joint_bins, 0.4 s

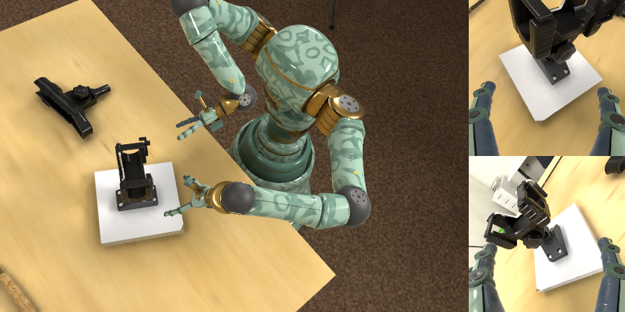R joints 144 14 -118 134 59 -95 -92, 414 -42 190, 89 -24 -38, -44 -62 -64, 83, tips 0 -50 96, 0 49 97. L joints 114 50 -93 93 -63 50 -114, 520 91 186, 35 -67 -65, -88 -47 1, 83, tips 0 50 96, 0 -49 97. Torso joints 199. Camera 790 414 1113, -41 -30 -86, -76 64 14

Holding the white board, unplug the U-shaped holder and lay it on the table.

113 66 91 90 106 113 90 255 128 128 128 128 128 128 80 109 155 82 166 130 43 255 128 128 128 128 128 128 128
